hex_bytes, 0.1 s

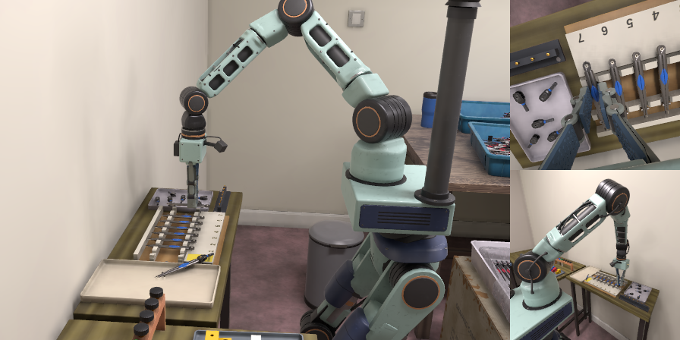R -152 610 1486, -1 100 0, -6 0 -100, 13. Base. Camera 1471, 1 33 94, 100 -4 0

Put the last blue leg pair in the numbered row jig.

7C4801850800800800EF7800800800
